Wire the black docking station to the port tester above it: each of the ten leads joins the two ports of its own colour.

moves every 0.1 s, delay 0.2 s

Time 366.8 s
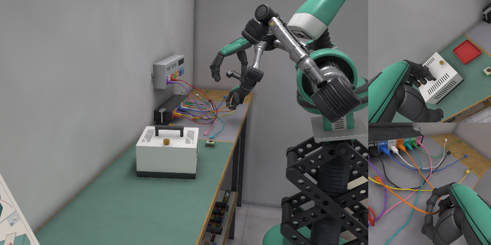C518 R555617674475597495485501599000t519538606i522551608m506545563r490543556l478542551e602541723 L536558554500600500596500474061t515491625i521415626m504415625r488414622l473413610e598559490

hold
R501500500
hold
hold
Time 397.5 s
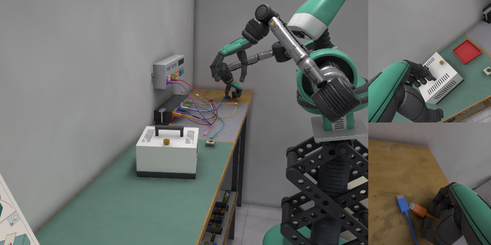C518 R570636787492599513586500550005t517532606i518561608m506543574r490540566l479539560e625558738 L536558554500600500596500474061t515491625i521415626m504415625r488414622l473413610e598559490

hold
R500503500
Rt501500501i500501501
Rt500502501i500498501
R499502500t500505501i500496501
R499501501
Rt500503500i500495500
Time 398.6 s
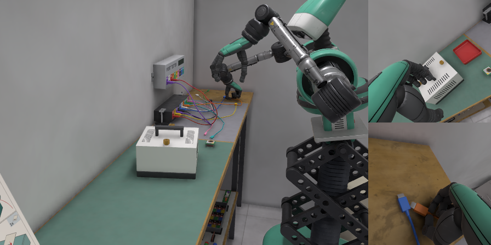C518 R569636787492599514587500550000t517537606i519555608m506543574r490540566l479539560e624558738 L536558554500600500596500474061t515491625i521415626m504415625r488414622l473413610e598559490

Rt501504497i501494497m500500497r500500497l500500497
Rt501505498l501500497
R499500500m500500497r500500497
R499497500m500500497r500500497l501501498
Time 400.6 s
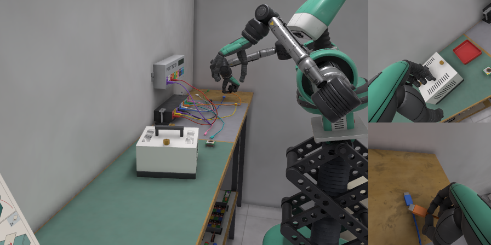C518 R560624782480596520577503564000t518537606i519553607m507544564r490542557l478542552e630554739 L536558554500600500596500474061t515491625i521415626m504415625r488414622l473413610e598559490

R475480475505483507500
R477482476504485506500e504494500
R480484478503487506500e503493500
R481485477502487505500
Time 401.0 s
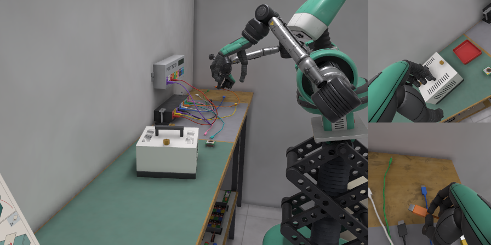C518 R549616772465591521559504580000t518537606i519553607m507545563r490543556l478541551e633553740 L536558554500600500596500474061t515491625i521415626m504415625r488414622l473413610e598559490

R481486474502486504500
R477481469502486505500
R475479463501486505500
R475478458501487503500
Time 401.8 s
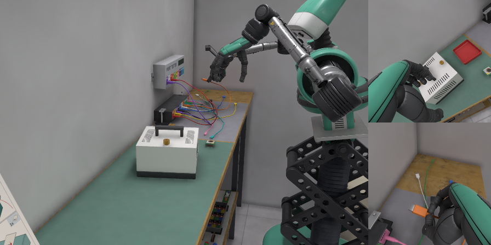C518 R530600743450586509527505596000t518537606i519553607m507545563r490543556l478541551e627547737 L536558554500600499596500474061t515491625i521415626m504415625r488414622l473413610e598559490

R482483452500495498500
R481482453500495498500
R480483454499496498500
R480485455499498497500
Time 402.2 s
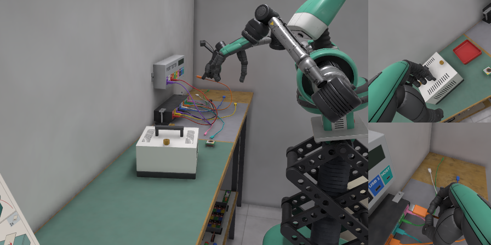C518 R521593723452588505519505598000t518537606i519553607m507545563r490543556l478541551e615541732 L536558554500600499596500474061t515491625i521415626m504415625r488414622l473413610e598559490

R479486456499500497500
R477489457499503496500
R475492459499506496500t500507497i501494497
R473498467499507495500t501508496i502493496
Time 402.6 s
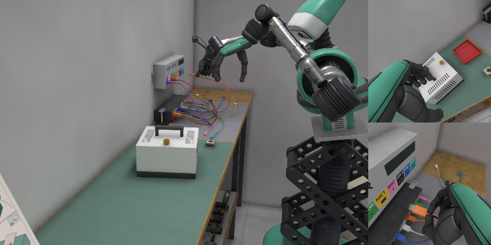C518 R512587704456590504520505598000t518537606i519553607m507545563r490543556l478541551e601537721 L536558554500600499596500474061t515491625i521415626m504415625r488414622l473413610e598559490

R472504476499505494500t501509495i502491495
R477507488499503494500t501510495i502490494
R485507496499501495500t501511494i501489493
R493504500t502512493
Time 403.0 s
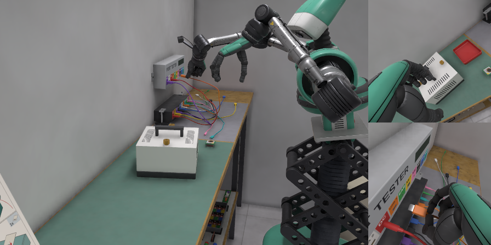C518 R502588693465593506528505596000t518538606i519552607m507545563r490543556l478541551e587538705 L536558554500600499596500474061t515491625i521415626m504415625r488414622l473413610e598559490

Rt501510495i502490495
Rt501506497i501494497
Rt501505498i501495498
Rt501506497i501494497
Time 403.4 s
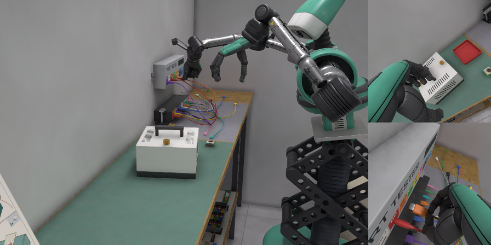C518 R500589693467594505528505596000t517538606i519552608m507545563r490543556l478541551e585539703 L536558554500600500596500474061t515491625i521415626m504415625r488414622l473413610e598559490

hold
R497500501498501497500
R495500502496501495500
R494501502495501493500
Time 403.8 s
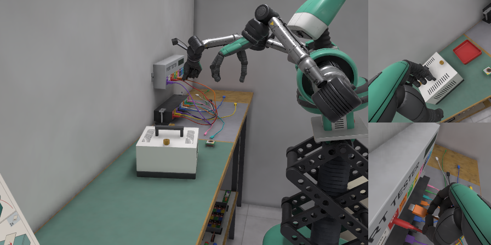C518 R500589694468595504528505596000t517538606i519552608m507545563r490543556l478541551e585539702 L536558554500600500596500474061t515491625i521415626m504415625r488414622l473413610e598559490

R494501502495501494500
R496501501497501496500
hold
R500500500
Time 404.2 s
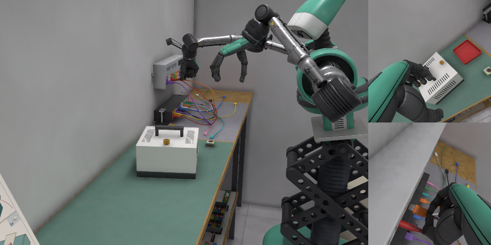C518 R498590694476597499530509595000t517538606i519552608m507545563r490543556l478541551e582541698 L536558554500600500596500474061t515491625i521415626m504415625r488414622l473413610e598559490

hold
hold
R499499500
R498498500500501500500
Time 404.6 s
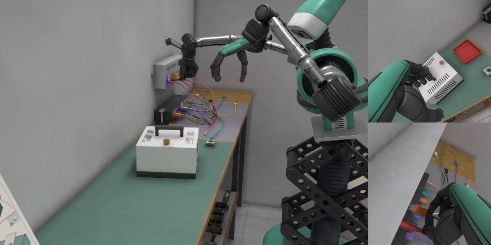C518 R498590694476597499531509595000t517538606i519552608m507545563r490543556l478541551e582541698 L536558554500600500596500474061t515491625i521415626m504415625r488414622l473413610e598559490

R497498500
R497499501
hold
Rt501508496i501493495
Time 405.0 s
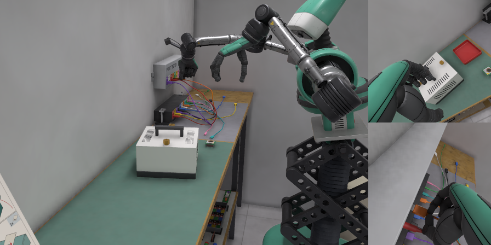C518 R497590694477597499531509595000t517538606i519553608m507545563r490543556l478541551e581541696 L536558554500600500596500474061t515491625i521415626m504415625r488414622l473413610e598559490

Rt502509496i502492495
R499500500t502510495i502491494
Rt502511494i502490493
Rt502512493i501488492
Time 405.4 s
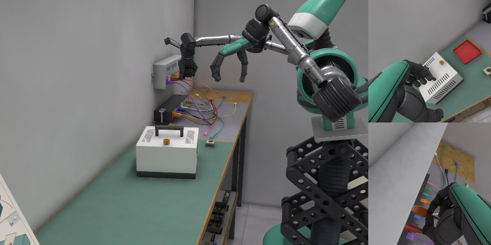C518 R497590694477597499531509595000t517538606i521553608m507545563r490543556l478541551e581541696 L536558554500600500596500474061t515491625i521415626m504415625r488414622l473413610e598559490

Rt502513493
hold
hold
hold
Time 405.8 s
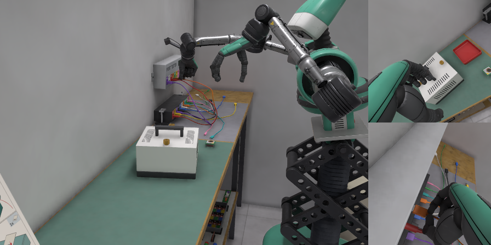C518 R497590694476597499531509595000t517538606i519552608m507545563r490543556l478541551e581541696 L536558554500600500596500474061t515491625i521415626m504415625r488414622l473413610e598559490

hold
R498499501497500501500t503515490i503486490
R498499501494500503500t504522484i505480484
R496499502491501504500t504523483i505479483
R495500503489501504500t505523483
R493500503491501503500t505523483
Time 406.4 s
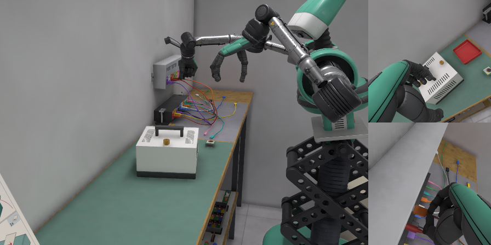C518 R496589694474596494531515594000t516539606i519552608m507545563r490543556l478541551e582541699 L536558554500600500596500474061t515491625i521415626m504415625r488414622l473413610e598559490

R492499503495501503500i505478483
R491499502t506523483
R490499502499500501500
hold
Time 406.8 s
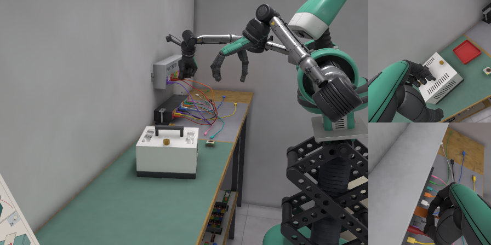C518 R496589695470594484532525591000t515539606i519553608m507545563r490543556l478541551e583542701 L537558554500600500596500474061t515491625i521415626m504415625r488414622l473413610e598559490

hold
hold
R494499502
hold
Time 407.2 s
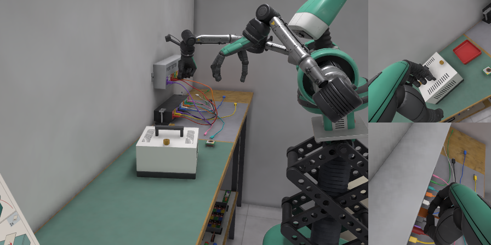C518 R494589694471594484532526591000t515539607i519553608m507545563r490543556l478541551e582542700 L537558554500600500596500474061t515491625i521415626m504415625r488414622l473413610e598559490

Rt506524482i506477481
hold
hold
hold
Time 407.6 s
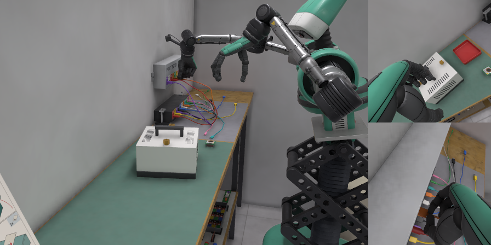C518 R494589694471594484532526591000t515539607i519553608m507545563r490543556l478541551e582542700 L537558554500600500596500474061t515491625i521415626m504415625r488414622l473413610e598559490

hold
R497500501t506520485i505481484m500500501r500500501l500500501
R500500500t504509493i502493493m500499505r500499504l500500503
Rt502494500i499508499m500499509r500497506l501498506
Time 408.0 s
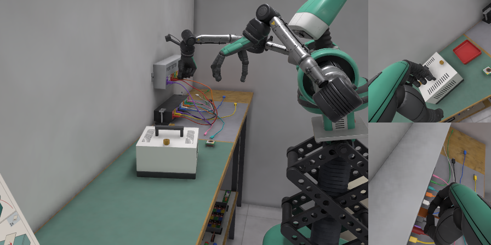C518 R495589694470594484532526591000t515539607i519553608m507545563r490543556l478541551e582542700 L537558554500600500596500474061t515491625i521415626m504415625r488414622l473413610e598559490

R500499500t502489500i498513500m499499509r500499505l501498507
Rt501488501i497514500m499500507
Rt501489501i498509501m500500502r500500502l501499503
R501495500t501494501i500502500m500500502r500500502
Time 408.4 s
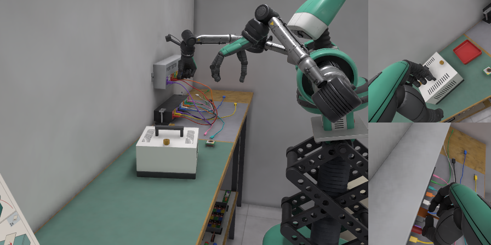C518 R495589694470594484532526591008t517531606i518564607m506544573r490541562l478539558e583542701 L536558554500600500596500474061t515491625i521415626m504415625r488414622l473413610e598559490

R502490499502500501500t501500500r500500502
R504487498508499504500t500503500i500498500r500500502
R506490497513498506500r500500502
R507492497516498507500e506487504
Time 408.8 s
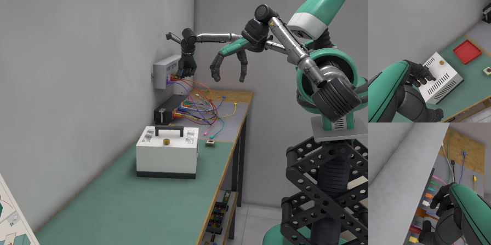C518 R495586694468594488531522593013t518527607i518566608m506543574r490541564l479539559e584540701 L536558554500600500596500474061t515491625i521415626m504415625r488414622l473413610e598559490

R506493498517499508500
R505494498514499507500
R504496498510499505500
hold
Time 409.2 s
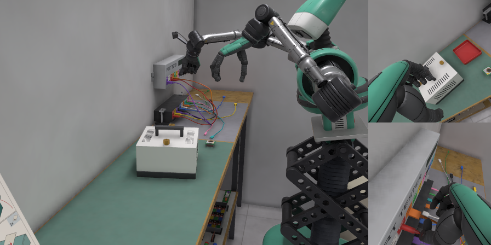C518 R497583694458590508527504596011t518529607i517566608m506543574r490541566l479539559e586536703 L536558554500600500596500474061t515491625i521415626m504415625r488414622l473413610e598559490

R501499500502500501500
R500499501
hold
R501499501t500501500i500497500
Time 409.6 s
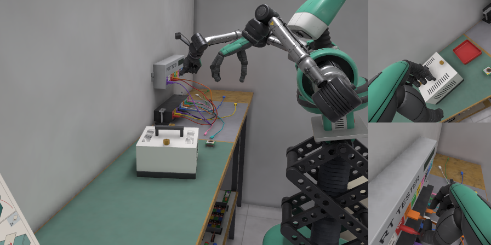C518 R498582694456589512526500596011t518529607i517566608m506543574r490541566l479539559e587535703 L536558554500600500596500474061t515491625i521415626m504415625r488414622l473413610e598559490

R506498503t500503500i500496500
R512497509t500502500i500499500
R520497520499499500500t500504498i501496498m500500499r500500499
R527499530497498500500t500500499i500499500m500501500r500499500
R529506539495497501500t500501499i500497499m500500499
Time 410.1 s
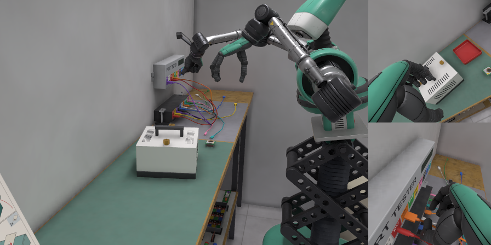C518 R501581696456589512526500596007t518531607i518563608m506543574r490541566l479539559e591534708 L536558554500600500596500474061t515491625i521415626m504415625r488414622l473413610e598559490

R526515543493496501500t501505498i501493498m500500498r500500498l500501498
R520528538493496500500t500500501i500499500m500500501r500500501l500501500
R513539528494497499500i500502501m500500501r500500501
R505547515496498499500l500500501
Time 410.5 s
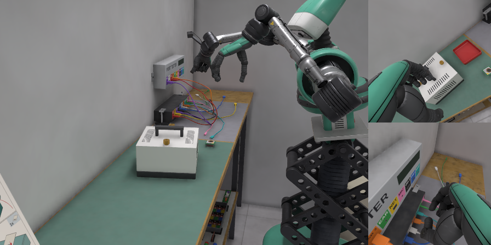C518 R512585712454589503522508597001t518534605i519558606m506543573r490540565l479539559e605537725 L536558554500600500596500474061t515491625i521415626m504415625r488414622l473413610e598559490

R499549505497499499500
R495545498498500498500
R493540495e484512492
R492535493500501499500e484508490
